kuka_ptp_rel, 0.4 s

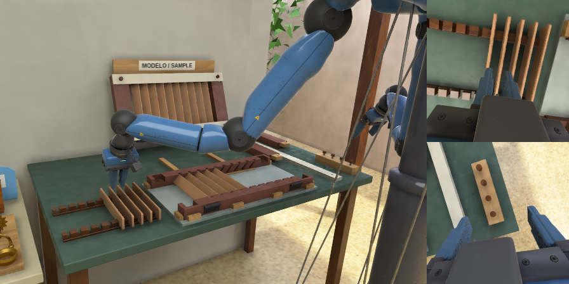R joints 38 -7 128 19 -95 -32, 420 -393 180, 52 1 -85, 0 -100 -1, 94. L joints 61 26 72 16 -86 -53, 405 671 101, 34 5 -94, 12 -99 -1, 19. Torso joints 776. Base. Camera -621 846 558, 86 -42 -30, -42 -90 5

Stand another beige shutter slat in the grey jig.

R: PTP_REL {A1 0.68, A2 0.32, A3 -0.61, A4 0.46, A5 -0.01, A6 -0.52}
L: PTP_REL {A1 -0.22, A2 -0.63, A3 1.48, A4 -0.17, A5 -0.57, A6 0.38}
SET_base({forward -0.3, left 2.1, turn_left 0.04})
